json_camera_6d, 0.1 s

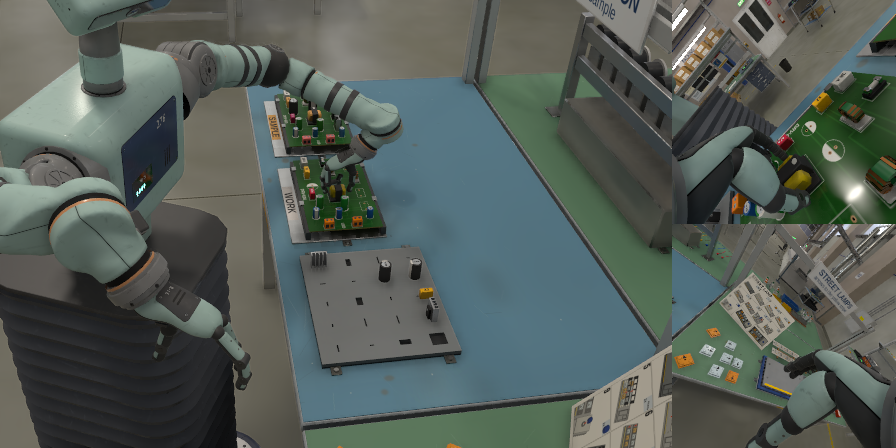R -148 153 817, -4 80 60, 96 19 -19, 81, tips 13 -10 103, 18 89 104, 3 90 105. L 3 -84 1775, -4 80 60, 98 -8 17, 29, tips 13 -11 105, 13 -68 106, 6 -36 60. Base. Camera 1040, 4 -80 -60
{"right": {"position": [-0.148, 0.153, 0.817], "rotation": [0.269, -0.569, 0.777, 0.962, 0.193, -0.192], "gripper": 0.081, "thumb": [0.013, -0.010, 0.103], "index": [0.018, 0.089, 0.104], "middle": [0.003, 0.090, 0.105]}, "left": {"position": [0.003, -0.084, 1.775], "rotation": [-0.184, -0.595, 0.783, 0.982, -0.076, 0.173], "gripper": 0.029, "thumb": [0.013, -0.011, 0.105], "index": [0.013, -0.068, 0.106], "middle": [0.006, -0.036, 0.060]}, "base": [0.000, 0.000, 0.000]}

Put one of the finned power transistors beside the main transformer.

{"right": {"position": [-0.148, 0.153, 0.817], "rotation": [0.270, -0.570, 0.776, 0.962, 0.193, -0.192], "gripper": 0.081, "thumb": [0.013, -0.010, 0.103], "index": [0.018, 0.089, 0.104], "middle": [0.003, 0.090, 0.105]}, "left": {"position": [0.004, -0.087, 1.771], "rotation": [-0.184, -0.595, 0.783, 0.982, -0.076, 0.173], "gripper": 0.029, "thumb": [0.013, -0.011, 0.105], "index": [0.013, -0.068, 0.105], "middle": [0.006, -0.036, 0.062]}, "base": [0.000, 0.000, 0.000]}
